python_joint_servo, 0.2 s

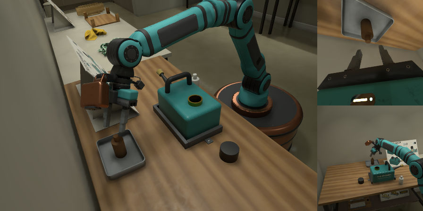R joints 2 29 63 14 58 -27, 1056 10 137, 49 18 -85, -35 94 0, 50. Camera 1247 487 583, -49 -62 -62, -74 67 -9
arm.servo_j([0.036, 0.512, 1.107, 0.241, 1.011, -0.463])
arm.gripper.move(0.050)

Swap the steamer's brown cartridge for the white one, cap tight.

arm.servo_j([0.039, 0.426, 1.156, 0.213, 1.040, -0.407])
